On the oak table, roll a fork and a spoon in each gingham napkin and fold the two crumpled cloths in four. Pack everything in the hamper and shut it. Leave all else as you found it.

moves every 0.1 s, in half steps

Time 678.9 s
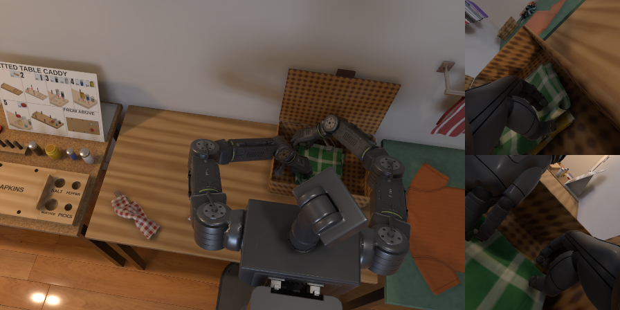C563 R574840429500600500401500514027t513519604i518558605m503559605r489558603l475561592e622766365 L570840398500600500401500514030t513481604i517439606m503439605r489440602l477440592e482770381

R492500498t500498500i500503500m500502500 L492500498t500502500r500498500
R492498498r500504500 L492500498l500498500
R490498498 L490500498
R490498498 L490500498m500501500
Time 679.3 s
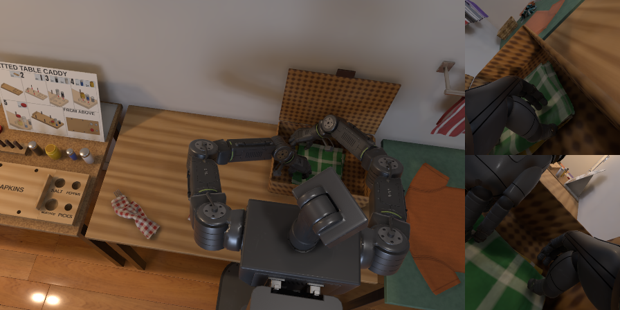C563 R573840429500600500401500514032t513517604i518561605m503562605r490562602l477563592e621766365 L569840398500600500401500514033t513483604i517438606m503438605r489438602l477436592e481770381

R490498498 L490500498
hold
hold
hold
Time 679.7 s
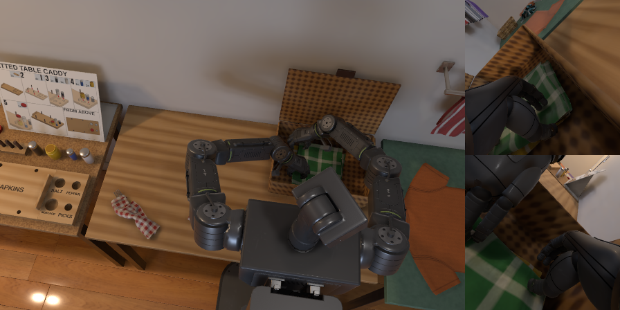C563 R572840429500600500401500514032t513517604i518561605m503562605r490562602l477563592e620766365 L568841398500600500401500514032t513483604i517438606m503439605r489438602l477436592e480770381

L500498498
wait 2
R492488498 L492488498
R486476499 L486478501e484482507
R484458497e510474510 L478462501
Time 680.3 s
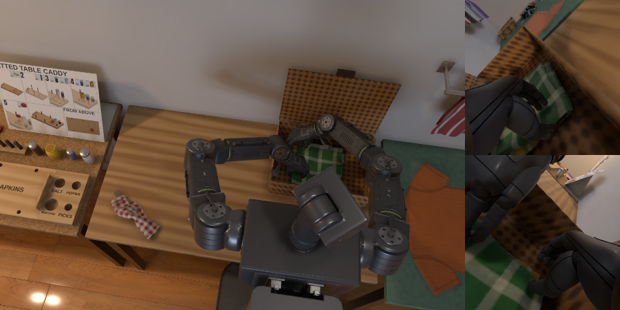C563 R571838429500600500401500514032t513517604i518561605m503562605r490562602l477563592e620766366 L566839398500600500401500514032t513483604i517438606m503439605r489438602l477436592e479769381

R486444497 L474452499
R496434494 L476442495
R506430492 L480440493
R516432489 L481438489
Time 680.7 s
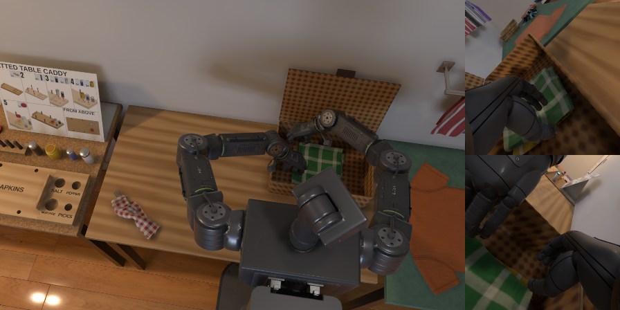C563 R570829429500600500401500514032t513517604i518561605m503562605r490562602l477563592e625760366 L563830398500600500401500514032t513483604i517438606m503439605r489438602l477436592e473763382

R523434487 L483438487
R529438483 L479440483
R535442476 L475442479
R541448472e553466482 L467450473
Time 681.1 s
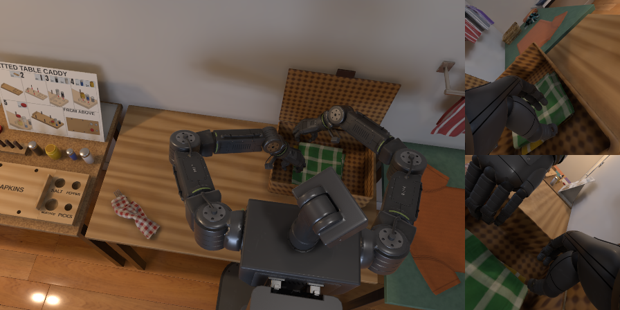C563 R575819426500600500401500514032t513517604i518561605m503562605r490562602l477563592e633754365 L559821396500600500401500514032t513483604i517438606m503439605r489438602l477436592e468759382

R547454468 L463454470
R549458468 L459460468
R551460466 L456464466
R551462466 L456466464e453474484
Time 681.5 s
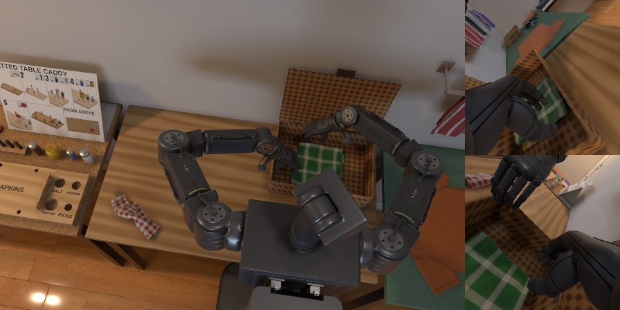C563 R583812421500600500401500514032t513517604i518561605m503562605r490562602l477563592e642749360 L553814391500600500401500514032t513483604i517438606m503439605r489438602l477436592e460755380

R551462466 L456466464
R549464468 L458468466
R545468470 L461472470
R537474474 L467476473
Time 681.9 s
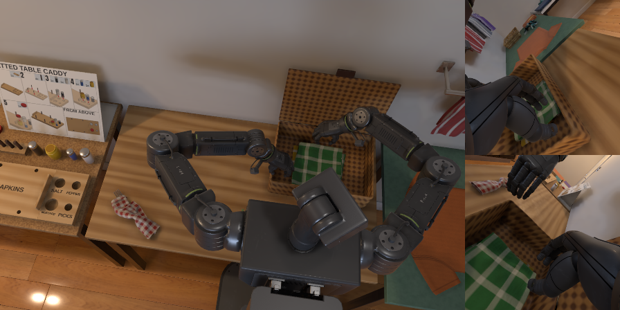C563 R590807417500600500401500514032t513517604i518561605m503562605r490562602l477563592e650746354 L546809386500600500401500514032t513483604i517438606m503439605r489438602l477436592e453751377

R527478481 L473482477
R517486487 L483488485
hold
hold
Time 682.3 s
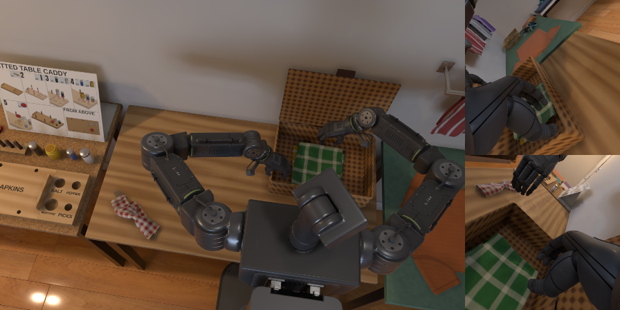C563 R593805415500600500401500514032t513517604i518561605m503562605r490562602l477563592e653745352 L544808384500600500401500514032t513483604i517438606m503439605r489438602l477436592e449750375

hold
hold
B499502500
B497508500
B494517500
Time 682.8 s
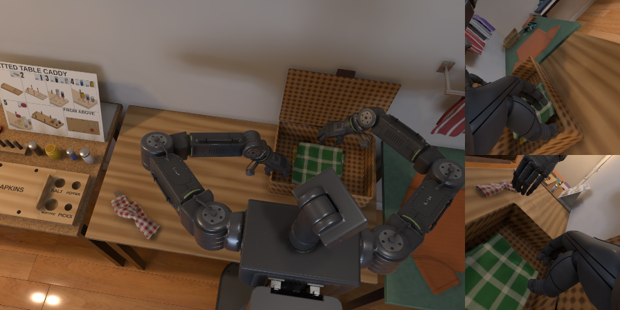C563 R593805415500600500401500514032t513517604i518561605m503562605r490562602l477563592e652745351 L543808384500600500401500514032t513483604i517438606m503439605r489438602l477436592e448750375

B490527500
B486536500
B484544500
B481550501
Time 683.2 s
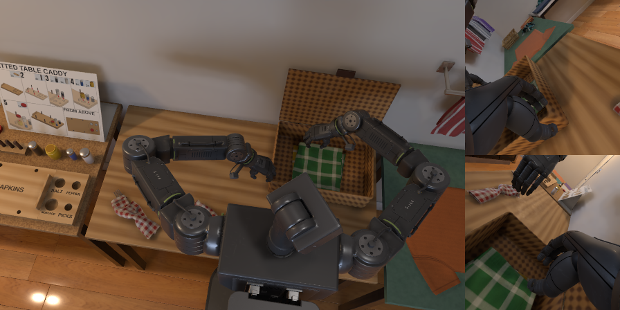C563 R577805411500600500401500514032t513517604i518561605m503562605r490562602l477563592e637745348 L528808380500600500401500514032t513483604i517438606m503439605r489438602l477436592e433750372

B479556501
B477561500
B477564500
B476566500
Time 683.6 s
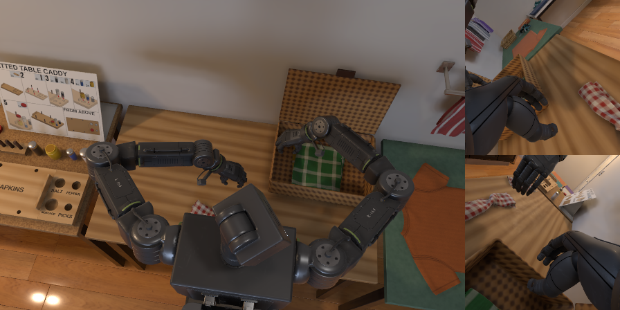C563 R551805405500600500401500514032t513517604i518561605m503562605r490562602l477563592e611745342 L502808374500600500401500514032t513483604i517438606m503439605r489438602l477436592e407750366

B475566501
B475566500
B476564501
B478560500
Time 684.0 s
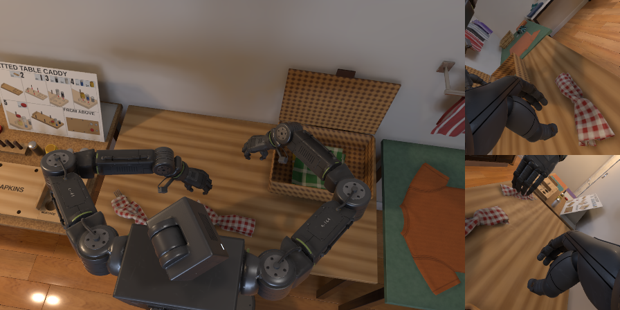C563 R522805399500600500401500514032t513517604i518561605m503562605r490562602l477563592e582745336 L472807368500600500401500514032t513483604i517438606m503439605r489438602l477436592e378750359

B479555500
B481550500
B484543501
B487535500
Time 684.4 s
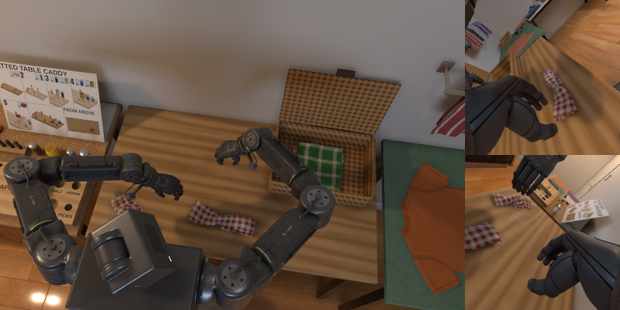C563 R499805394500600500401500514032t513517604i518561605m503562605r490562602l477563592e559745331 L449808363500600500401500514032t513483604i517438606m503439605r489438602l477436592e356750354

B490526500
B494518500
B497508500
hold
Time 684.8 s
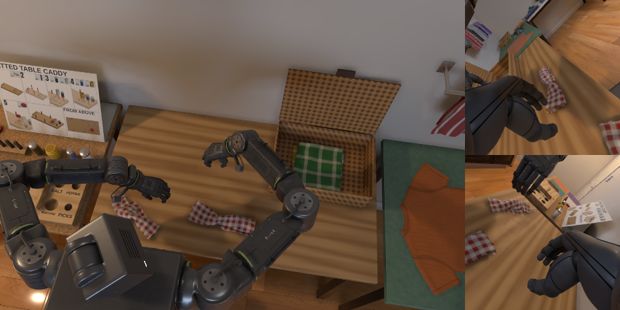C563 R490805392500600500401500514032t513517604i518561605m503562605r490562602l477563592e551745329 L441808361500600500401500514032t513483604i517438606m503439605r489438602l477436592e347750352

hold
hold
hold
hold
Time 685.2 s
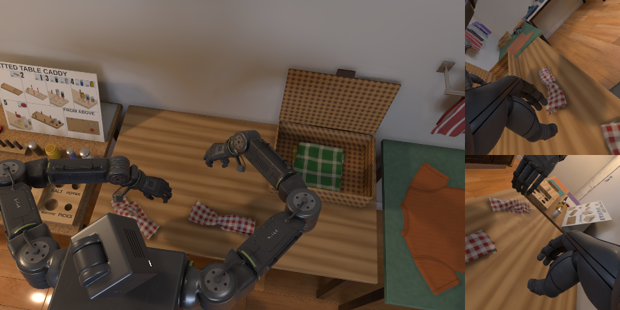C563 R492805392500600500401500514032t513517604i518561605m503562605r490562602l477563592e551745329 L442808361500600500401500514032t513483604i517438606m503439605r489438602l477436592e347750352

hold
hold
hold
R500502490500508500500t500499500i500502500m500502500r500502500l500502500 L496502496500496500500t500501500i500499500m500498500r500498500l500499500
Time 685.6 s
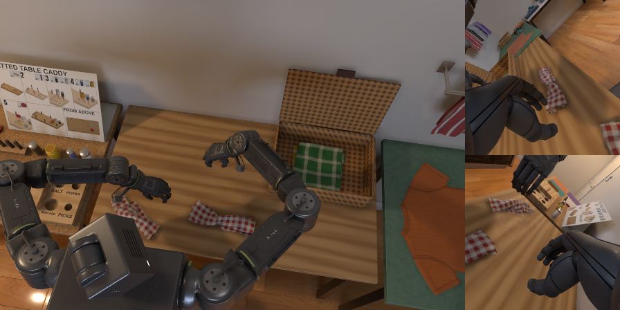C563 R491805392500600500401500514032t513517604i518561605m503562605r490562602l477563592e551745329 L442808361500600500401500514032t513483604i517438606m503439605r489438602l477436592e347750352

R499506484500518500500t500493500i500508500m500508500r500508500l500507500 L490506496500490500500t500507500i500493500m500492500r500492500l500493500
R501512474500528500500t500488500i500513500m500512500r500512500l500512500 L480512495500484500500t500513500i500487500m500487500r500487500l500490500
R501516468500536500500 L476516493500480500500t500513500i500487500m500487500r500487500l501490499
R500520464500542500500m500506500 L474518493500478500500
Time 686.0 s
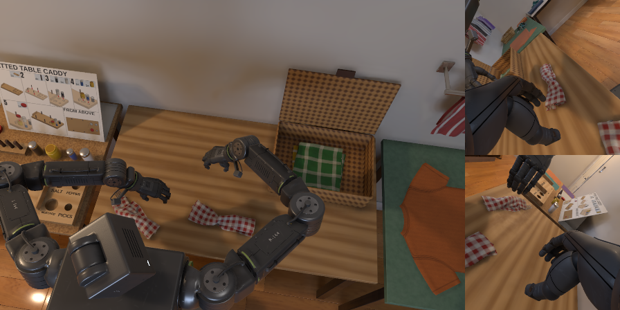C563 R492807389500600500403501526052t513507604i518572605m503572605r489572602l477575592e554745326 L439809361500600500400500507053t513493605i518427606m503427605r489427602l477427592e345751350

R500520462500544500500l500501500 L472518493500478500500
R500520462500544500500r500501500 L472518495500478500500l500499500
R500520462500544500500 L472518495500478500500
R500520460500544502500e519488475 L472518495500476500500l499499500
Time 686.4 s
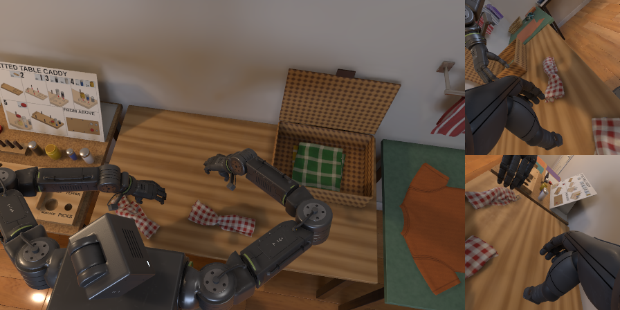C563 R492810384501600500413501549057t513505604i518574605m503574605r489574602l477576591e558744320 L435812360500600500400500494061t513497604i518424606m503424605r489423602l477424591e341752346

R498520460500544502500e517496475 L472518493500476500500l499498499
R498520460500544502500 L474516493502476500500
R498520462500544500500 L472518493500478500500
R500520462500544500500 L474518493500478500500
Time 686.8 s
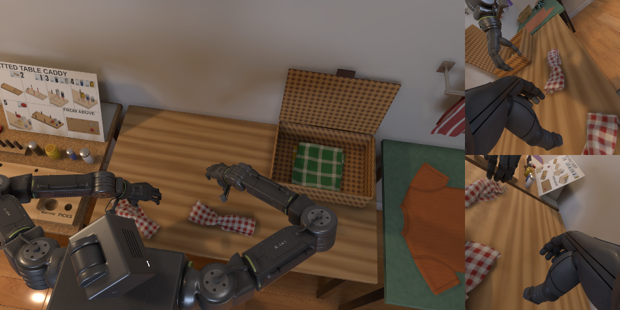C563 R492814378500600500427501568057t513505604i518574605m503574605r489574602l477576592e561744316 L431815360500600500402500481061t513498604i518424606m503424605r489423602l477424591e337753342

R500520462500544500500 L472518493500478500500
R500520462502544500500 L472518495500476500500
R500520462502544500500 L472518495502476500500
R500520462502544500500 L472518495500476500500
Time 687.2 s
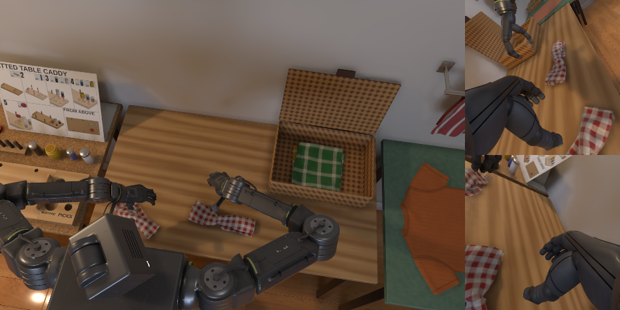C563 R492817372500600500445501584057t513505604i518574605m503574605r489574602l477576592e563749311 L426818359500600500405500469061t513498604i518424606m503424605r489423602l477425592e333755337

R500520464500544500500 L472518493500476500500
R500520464500544500500 L472518495500478500500
R500520464500544500500 L472518495500478500500
R500520462500544500500 L474518495500478500500
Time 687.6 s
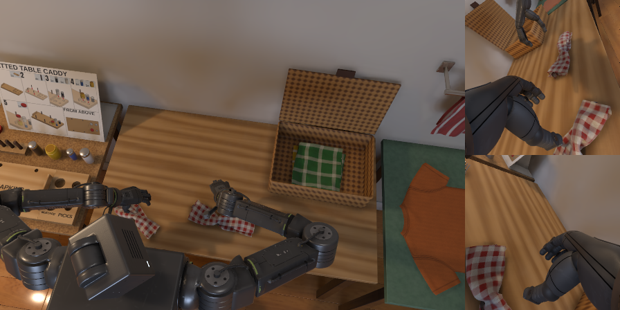C563 R492821366500600500467501594057t513505604i518574605m503574605r489574602l477576592e563754308 L422821359501600500410500457061t513498604i518424606m503424605r489423602l477425592e330756333

R500520462502544500500 L474518493500476502500
R500520462502546500500e492530496 L472518493502476502500
R500520462502544500500 L472518493502476500500
R500518464500542500500 L474516495500478500500
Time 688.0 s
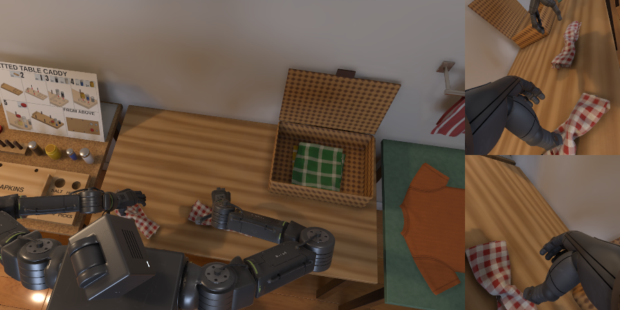C563 R492824360500600500492500600057t513505604i518574605m503574605r489574602l477576592e561759307 L417824358500600500416500446061t513498604i518424606m503424605r489423602l477425592e328757329

R500518466500538500500 L476516495500480500500
R499514472500532500500 L482514495500484500500
R501512478500526500500 L484510497500486500500
L490506496
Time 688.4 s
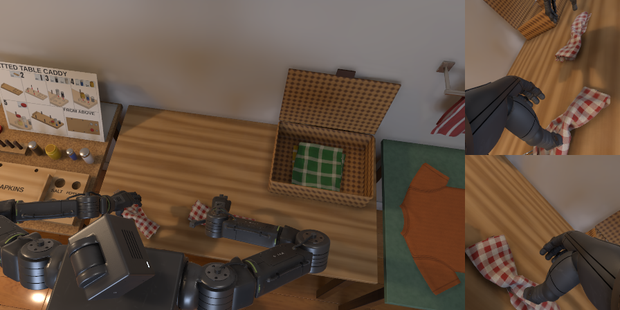C563 R492826356500600500511500599057t513505604i518574605m503574605r489574602l477576592e559764307 L414827357500600500422500437061t513498604i518424606m503424605r489423602l477425592e327757326

hold
R500500496
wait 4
R500500498
R502500498 L502500500
hold
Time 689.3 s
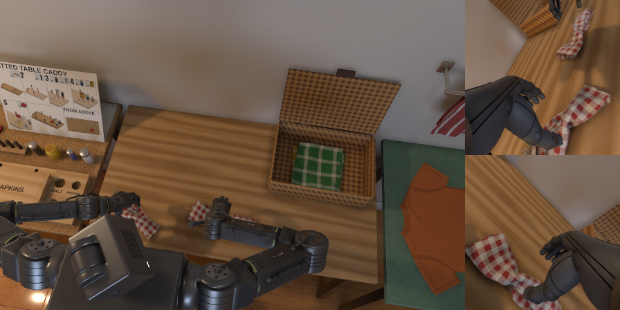C563 R492827355500600500514500599057t513505604i518574605m503574605r489574602l477576592e559765307 L413827357500600500423500436061t513498604i518424606m503424605r489423602l477425592e327758325

R502500498
hold
hold
R500506498500502500500 L500506500t500503500i500497500m500497500r500497500l500495498
R500516500500504500500 L500514504
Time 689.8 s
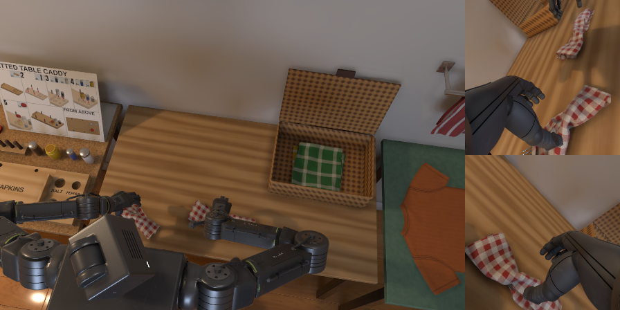C563 R492828355500600500514500599057t513505604i518574605m503574605r489574602l477576592e559765306 L413828358500600500423500436064t513499604i518422606m503422605r489422602l477423591e327758325

R500526500500506500500 L498524508
R500532500500508500500 L499530512500498500500
R498536500500510500500 L497534514
R498538500500510500500 L497536514
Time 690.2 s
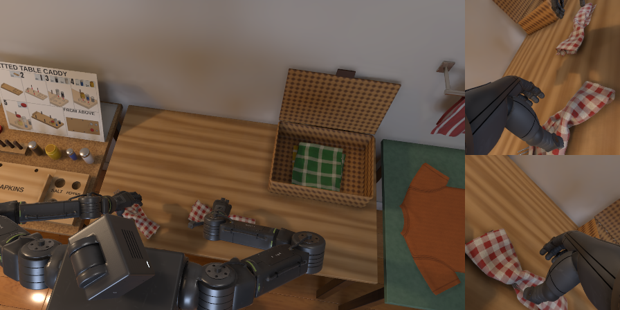C563 R492833355500600500519500598057t513505604i518574605m503574605r489574602l477576592e557768307 L413833360500600500424500435067t513500604i518421606m503421605r489420602l478422590e328760326

R498538500500510500500 L497538514e513514511
R500540498500510500500e486518507 L499538514502498500500e513514511
R500538498 L499538512
R500540498 L498540508
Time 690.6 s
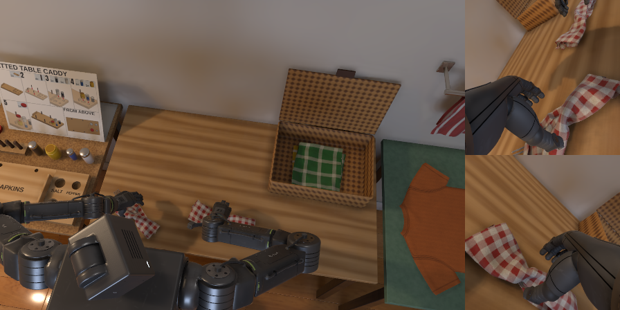C563 R492839355500600500524500597057t513505604i518574605m503574605r489574602l477576592e555771308 L413839362500600500424500435067t513500604i518421606m503421605r489420602l478422590e330762327

R500540498502502500500 L498540504
R500538498 L500540502
R500536498 L500538500
R502534498 L500534498
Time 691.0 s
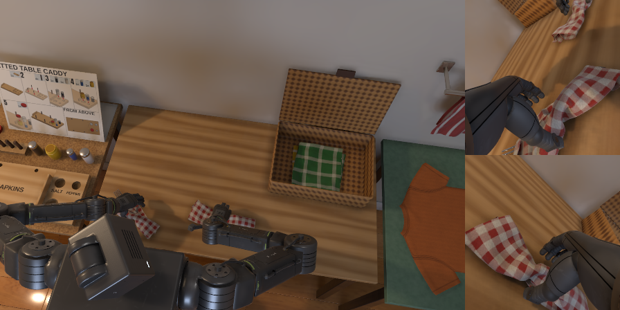C563 R492845355500600500524500597057t513505604i518574605m503574605r489574602l477576592e553774307 L413845363500600500424500435067t513500604i518421606m503421605r489420602l478422590e332765328

R500528498 L500528498
R500522498500500500500 L500522498
L500514498
L500508498
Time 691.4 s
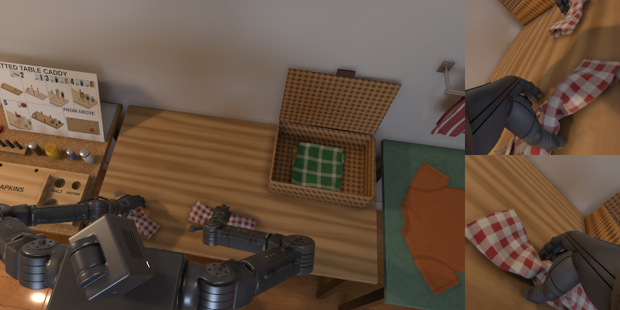C563 R492849355500600500524500597057t513505604i518574605m503574605r489574602l477576592e552776307 L413849363500600500424500435067t513500604i518421606m503421605r489420602l478422590e333768327

R500502498
hold
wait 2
Rt500507500i500495500m500495500r500495500l500495500 Lt500494500i500504500m500505500r500505500l499505501
Ll499505501
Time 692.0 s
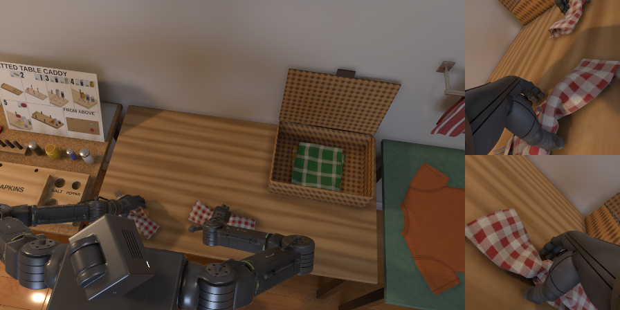C563 R492849355500600500524500597055t513505604i518574605m503573605r489574602l477574592e552776307 L413849363500600500424500435065t513500604i518422606m503422605r489421602l477423591e333768327

Ri500495500m500495500l500496500 Lm500505500r500505500l499505501
Rt500505500i500495500m500495500r500495500l500496500 Lt500495500i500504500m500505500r500505500l500502499
Rt500504500i500495500m500495500r500495500l500495500 Lt500495500i500504500m500505500r500505500
Rt500504500i500495500m500495500r500495500 Lt500495500m500505500r500505500
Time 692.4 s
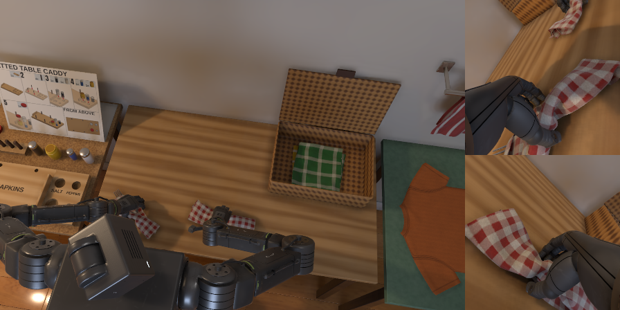C563 R492849355500600500524500597041t513513604i518567605m503567605r489567602l477568592e552776307 L413849363500600500424500435052t513493604i517427606m503428605r489428602l477430592e333768327

Rt500504500i500495500m500495500r500495500l500496500 Lt500495500i500504500m500505500r500505500l500502499
Rt500504500i500495500m500495500r500495500l500495500 Lt500495500i500504500m500505500r500505500l500505500
Ri500495500m500495500r500494500l500495500 Li500504500m500505500r500505500l500506500
Rt500503500i500495500m500495500r500494500l500495500 Lt500496500i500504500m500505500r500505500l500506500
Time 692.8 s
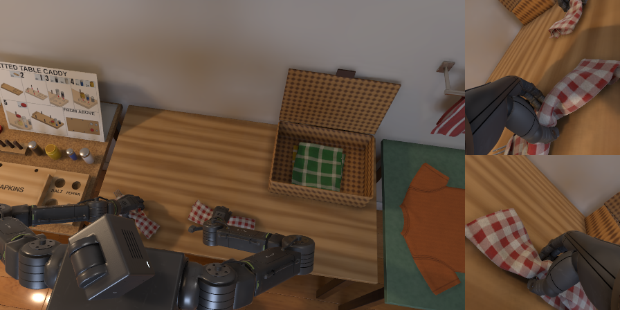C563 R492849355500600500524500597031t513517604i518561605m503561605r489561602l477562592e552776307 L413849363500600500424500435042t513487604i517432606m503434605r489434602l477434592e333768327

Rt500503500i500495500m500495500r500494500l500495500 Lt500496500i500505500m500505500r500505500l500505500
Rt500504500i500495500m500495500r500494500l500495500 Lt500496500i500505500m500505500r500505500l500505500
Ri500494500m500495500r500494500l500495500 Lt500496500i500506500m500505500r500505500l500505500
Rt500504500i500494500m500495500r500494500l500495500 Lt500496500i500506500m500505500r500505500l500505500
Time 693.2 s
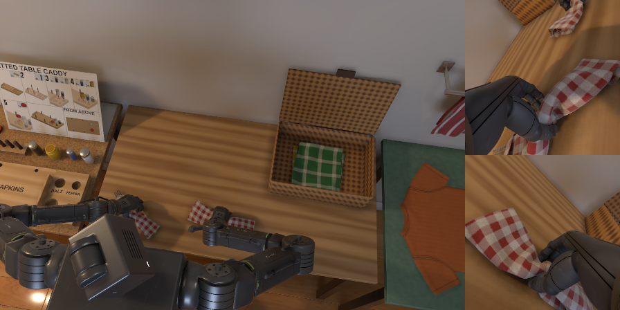C563 R492849355500600500524500597022t513521604i518555606m503555605r489554603l476556592e552776307 L413849363500600500424500435032t513483604i517437606m503440605r489440602l477440591e333768327

Rt500504500i500494500m500495500r500494500l500494500 Lt500496500i500506500m500505500r500505500l500505500
Rt500504500i500494500m500495500r500494500l501494500 Lt500496500i500506500m500505500r500505500l500505500
Rt500504500i500493500m500495500r500494500l501494500 Lt500496500i500506500m500505500r500505500l500504500
Rt500505500i500493499m500495500r500494499l500494500 Lt500495500i500506500m500506500r500505500l500504500
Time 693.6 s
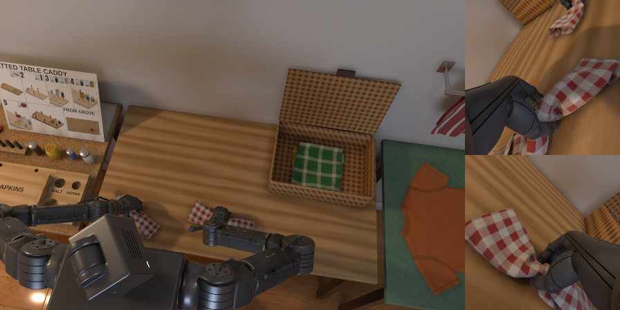C563 R492849355500600500524500597013t513524604i518549606m503549606r489547603l477549592e552776307 L413849363500600500424500435021t513479605i517445606m503446606r489446602l477446591e333768327

Rt500505500i500492499m500494500r500494499l500495500 Lt500495500i500506500m500506500r500505500l500504500
Rt499506500i500492499m500494500r500494500l500495500 Lt500495500i500506500m500506500r500505500l500504500
Rt499506500m500494500r500495500l500494500 Lt500495500i500507500m500506500r500505500l500505500
Rt499503499i500493498m500493499 Lt499494500i500507500m500506500r500505500l500504500
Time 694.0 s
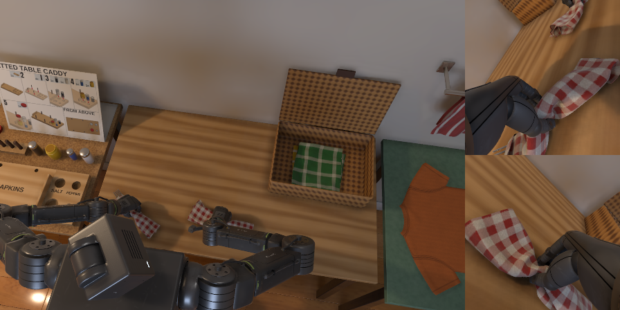C563 R492849356500600500524500597006t513525606i518543606m503544607r489541603l476543592e552776307 L413849363500600500424500435010t513475605i517451606m503453606r489452602l477451592e333768327

Rt500513497i499494498m500495498 Lt499494499i500507499m500506499r500506500l500505500
Rt502527490i498488494m501492495 Lt500493499i500508498m500507499r500506500l500505500
Rt504538482i497482491m502490494 Lt500496499m500505499r500506500l500505500
Rt504540479i497480489m502489493 Lt502484495i499510497m500503498r501506499l500505500
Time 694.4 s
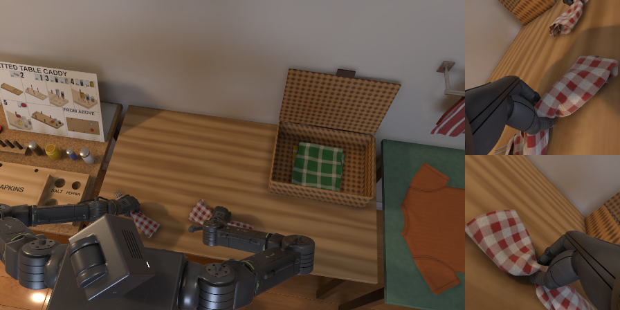C563 R492849355500600500524500597001t514527605i519541605m502541606r489540603l476540592e552776307 L413849363500600500424500435003t512473605i518457606m503459606r489458603l476457592e333768327

Lt503471488i498516493m501506496
Rm503489494 Lt505462480i498521489m501509494
hold
Lr500501500
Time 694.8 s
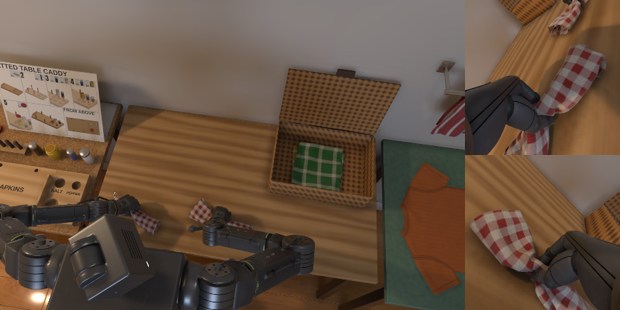C563 R492849355500600500524500597000t514529605i518542605m502541606r489539603l476540592e552776307 L413849363500600500424500435000t513470605i518457606m505459605r490461602l477460592e333768327

Rt504537480
Li498521489
hold
hold
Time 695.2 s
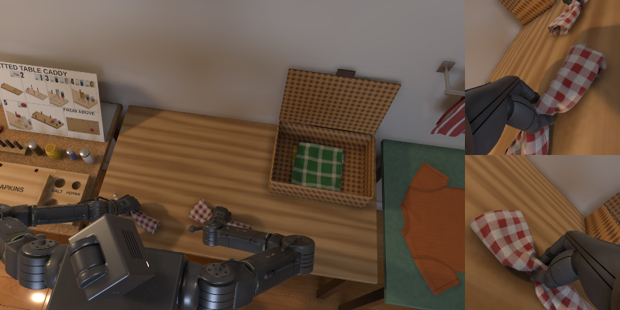C563 R492849355500600500524500597000t514529605i518542605m503541606r489539603l476540592e552776307 L413849363500600500424500435000t514469604i518457606m506458605r490461602l477460592e333768327

hold
hold
hold
hold
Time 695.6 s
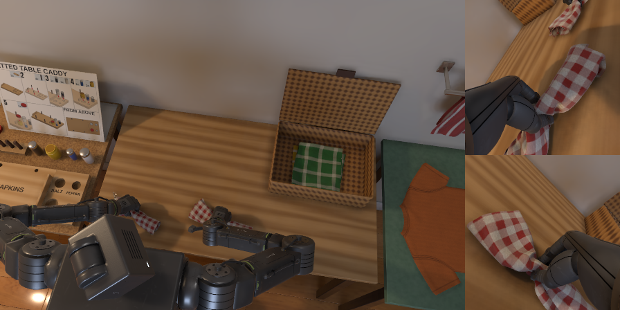C563 R492849355500600500524500597000t514529605i518542605m503541606r489539602l476540592e552776307 L413849363500600500424500435000t514469604i518457606m506458605r490461602l477460592e333768327

hold
hold
hold
hold
hold
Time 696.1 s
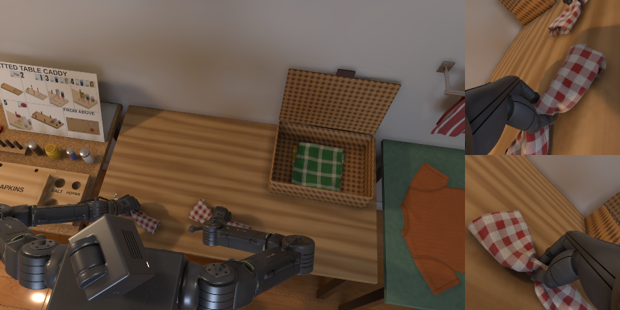C563 R492849355500600500524500597000t514529605i518542605m503541606r489539602l476540592e552776307 L413849363500600500424500435000t514469604i518457606m506458605r490461602l477460592e333768327

hold
hold
hold
hold
